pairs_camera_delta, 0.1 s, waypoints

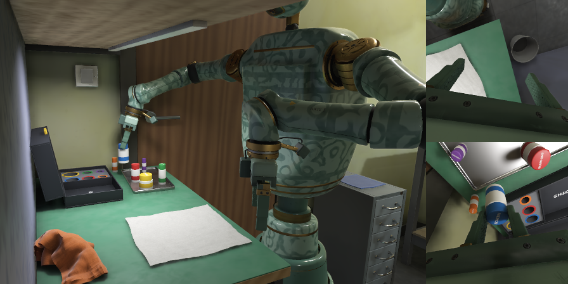R -354 11 1303, -33 94 11, 22 19 -96, 36. L 97 146 693, -4 98 20, -5 19 -98, 110. Base. Camera 404, 3 -98 -19

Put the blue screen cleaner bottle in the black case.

R: position x=-73 y=+6 z=-63 rotation rx=+0.0 ry=+0.0 rz=+0.2 grip=-6 | L: position x=+0 y=+1 z=+0 | base forward=+0 left=+0 turn_left=+0.1
